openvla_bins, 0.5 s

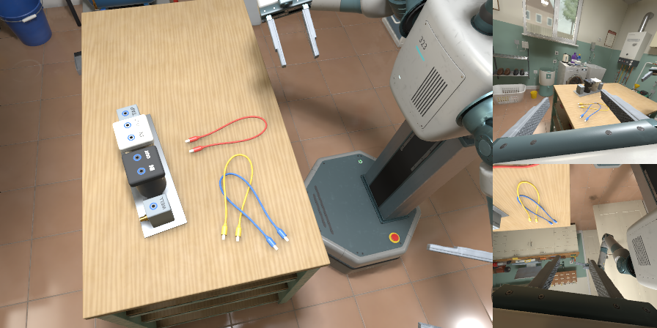R 132 -266 886, 26 96 -3, 96 -27 -8, 72. L 331 222 638, -95 -15 28, 20 -97 17, 128. Base. Camera 1802, 4 -48 -88

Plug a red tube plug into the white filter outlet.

78 160 163 166 159 177 68 128 128 128 128 128 128 255 128 128 128
